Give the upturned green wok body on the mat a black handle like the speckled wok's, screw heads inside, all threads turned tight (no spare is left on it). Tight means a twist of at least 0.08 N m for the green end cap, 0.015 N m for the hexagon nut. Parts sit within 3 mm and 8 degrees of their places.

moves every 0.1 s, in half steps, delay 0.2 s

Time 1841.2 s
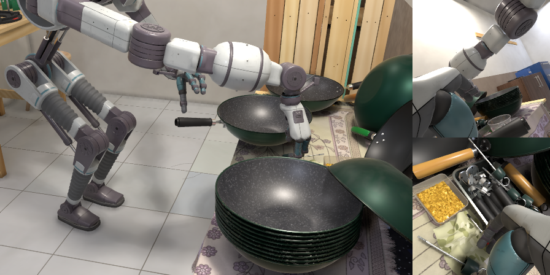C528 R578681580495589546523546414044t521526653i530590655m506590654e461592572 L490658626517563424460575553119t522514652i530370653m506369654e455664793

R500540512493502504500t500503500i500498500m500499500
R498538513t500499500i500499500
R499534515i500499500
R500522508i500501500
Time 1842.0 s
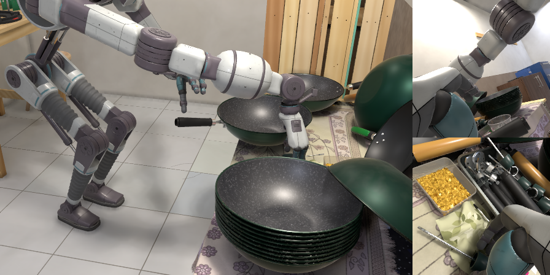C528 R578691584493591542521542412041t521527653i530589655m506587654e465597579 L491658626517563424460575553119t522514652i530370653m506369654e455664793

Ri500499500m499501501
R500504498t500504500i500495500m499496500
R500504500t500507500i500492500m500493500
Rt500511500i500490500m500490500
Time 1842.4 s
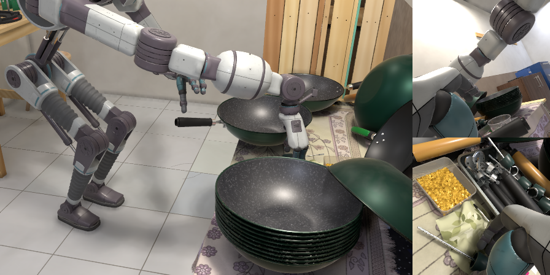C528 R578692584493591542521542412037t521529653i530586655m506586655e464598579 L491658626517563424460575553119t522514652i530370653m506369654e455664793

R500500502t500510500i500495500m500494500
Rt500499500i500499500m500499500
Rt500506499i500495499m500496499
Rt501510497i500491498m500494498
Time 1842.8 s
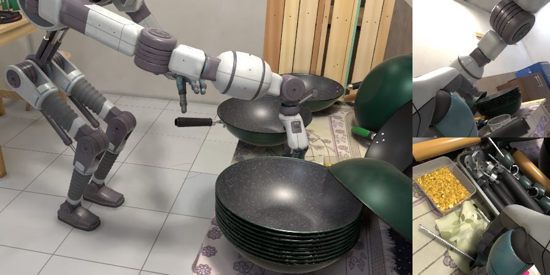C528 R578692584493590542521543412029t521532654i530582655m506581655e464598579 L490658626517563424460575553119t522514652i530370653m506369654e455664793

Rt501514497i500490498m500493498
hold
Rt501513497
hold
